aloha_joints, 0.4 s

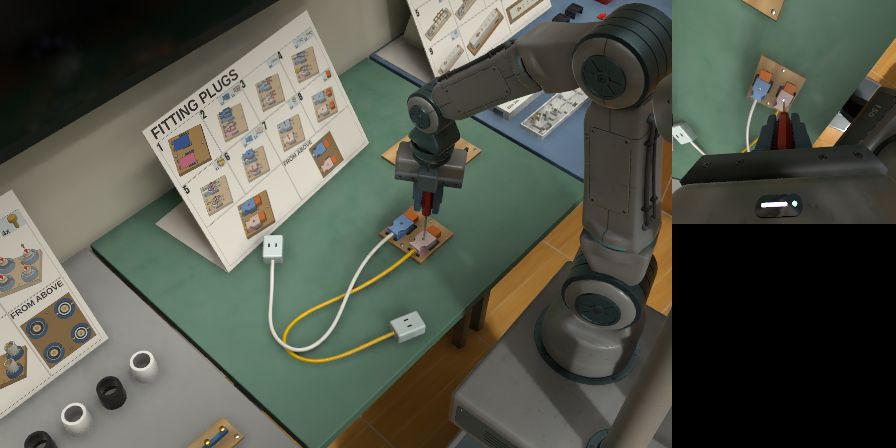R joints -13 5 -15 133 2 43 57, 394 -10 881, 0 0 -100, -88 -48 0, 20. Torso joints 412. Base. Camera -127 784 1932, 44 -48 -76, -75 -66 -2
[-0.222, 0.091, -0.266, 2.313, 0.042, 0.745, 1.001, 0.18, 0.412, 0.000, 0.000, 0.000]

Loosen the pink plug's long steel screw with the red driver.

[-0.272, 0.095, -0.316, 2.319, 0.047, 0.732, 1.778, 0.14, 0.412, 0.000, 0.000, 0.000]
